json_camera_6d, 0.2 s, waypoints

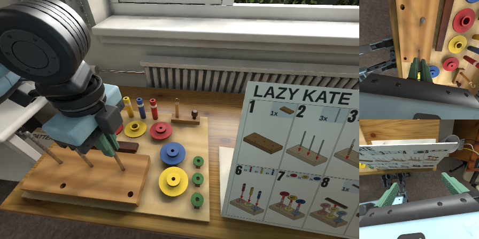R 409 -25 116, 0 69 72, 100 -4 3, 110. L -143 58 315, -1 69 73, 28 -70 66, 7. Base. Head -3 46. Camera 409, 0 -69 -72
{"right": {"position": [0.409, -0.025, 0.116], "rotation": [-0.049, -0.722, 0.690, 0.999, -0.035, 0.034], "gripper": 0.110}, "left": {"position": [-0.143, 0.058, 0.315], "rotation": [-0.960, -0.207, 0.189, 0.281, -0.696, 0.661], "gripper": 0.007}, "base": [0.000, 0.000, 0.000], "head": [-0.049, 0.807]}

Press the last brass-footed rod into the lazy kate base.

{"right": {"position": [0.410, -0.025, 0.116], "rotation": [-0.049, -0.722, 0.690, 0.999, -0.035, 0.034], "gripper": 0.110}, "left": {"position": [-0.143, 0.059, 0.314], "rotation": [-0.959, -0.208, 0.191, 0.282, -0.696, 0.661], "gripper": 0.030}, "base": [0.000, 0.000, 0.000], "head": [-0.049, 0.807]}
